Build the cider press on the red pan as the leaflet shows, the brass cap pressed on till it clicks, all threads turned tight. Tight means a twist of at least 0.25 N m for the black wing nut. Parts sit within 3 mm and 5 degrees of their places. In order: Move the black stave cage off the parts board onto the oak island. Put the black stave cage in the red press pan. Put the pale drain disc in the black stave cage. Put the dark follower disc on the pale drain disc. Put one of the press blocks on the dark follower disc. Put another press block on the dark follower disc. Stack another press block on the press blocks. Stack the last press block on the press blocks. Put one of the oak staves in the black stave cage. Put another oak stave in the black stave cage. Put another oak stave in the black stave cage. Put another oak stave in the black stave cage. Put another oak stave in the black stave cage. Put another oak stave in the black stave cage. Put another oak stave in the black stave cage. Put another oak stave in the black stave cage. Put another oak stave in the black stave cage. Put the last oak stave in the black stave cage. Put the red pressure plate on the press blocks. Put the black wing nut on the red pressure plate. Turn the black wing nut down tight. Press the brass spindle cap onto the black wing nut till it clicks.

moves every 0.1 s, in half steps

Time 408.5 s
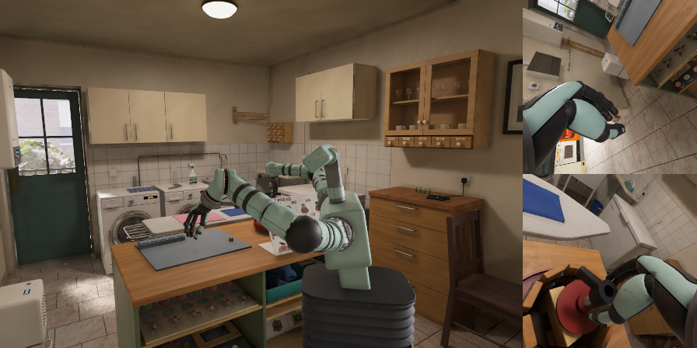C507 R518594750497600502533499595055t513506605i517574606m503573605e577555687 L445575487474594476572501430015t513474605i517446605m504447605e524560436

Rm500508500
Ri500503500
hold
hold
R502496498502500498500
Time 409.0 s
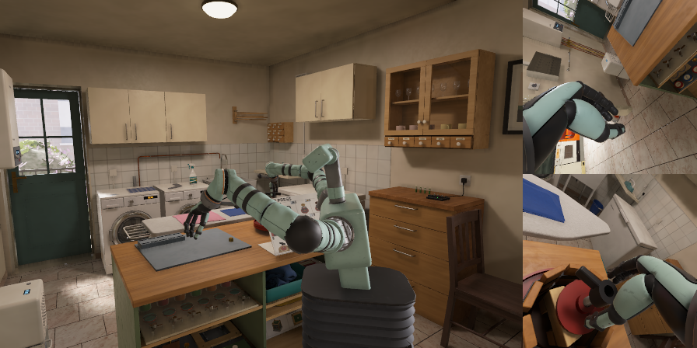C507 R518594750497600503533498595066t513500605i517579606m503579605e577555687 L445575487474594476572501430015t513474605i517446605m504447605e524560436

R500492496510500497500
R501488494517500494500
R501488492521502493500
R501488492523502493500
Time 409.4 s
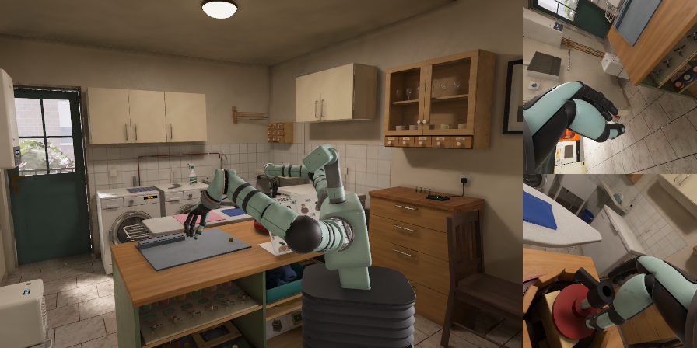C507 R518592749502599516533484593066t513500605i517579606m503579605e578555687 L445575487474594475572501430015t513474605i517446605m504447605e524560436

R501488494523500493500
R499488494521500493500
R490492501513502496500
R479496509
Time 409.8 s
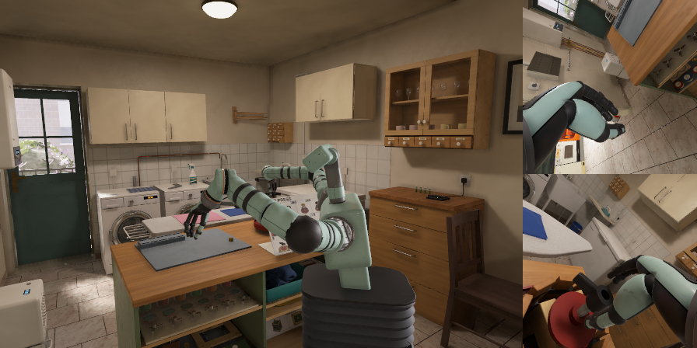C507 R516591750506596528533471590066t513500605i517579606m503579605e577555687 L445575487474594476572501430015t513474605i517446605m504447605e524560436

R473496523502500498500
R475496535
R486496547
R499496556
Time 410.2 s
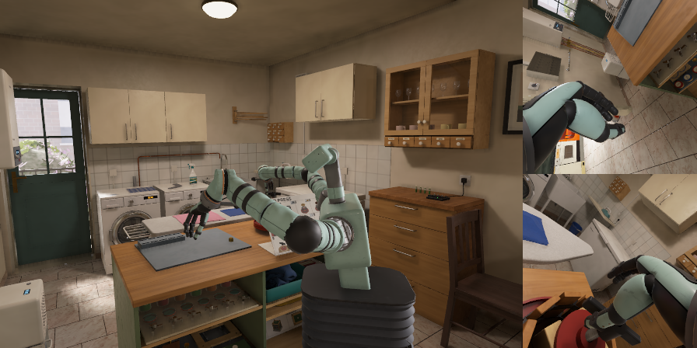C507 R512591759507596528532471590066t513500605i517579606m503579605e567555686 L445575487475594476572501430015t513474605i517446605m504447605e524560436

R521498559
R542498554
R560500534
R571500513t500503500
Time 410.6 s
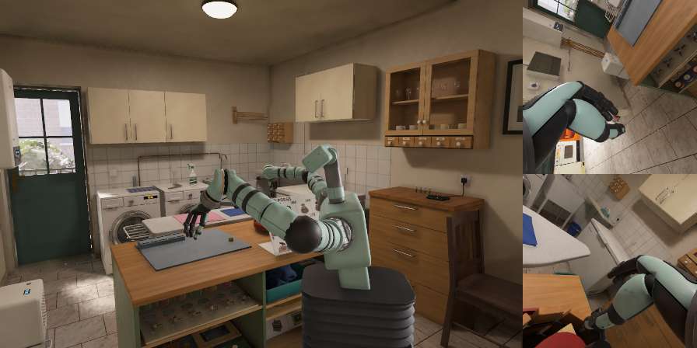C507 R521591768507596529532471590068t514498604i517579606m503579605e568557687 L445575487475594476572501430015t513474605i517446605m504447605e524559436

R570498485
R560498459t498503500
R538498440
R513500431
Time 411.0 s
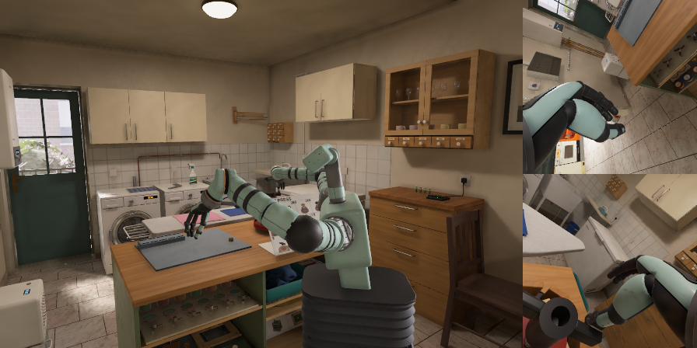C507 R532591759506595530532470590063t514502605i517579606m503579605e586558688 L445575487474594475572501430015t513474605i517446605m504447605e524560436

R484500434498500500500t498499500
R461500441t498498500
R442500461
R433500486t499497500e432478496
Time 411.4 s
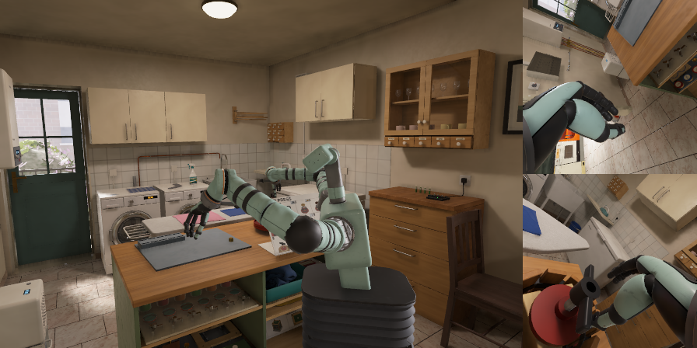C507 R522592749507596529532471590064t511502605i517579606m503579605e584558688 L445575487474594475572501430015t513474605i517446605m504447605e524560436

R436498514t501497500e422480492
R447496536
R467500554
R490498565t503499500
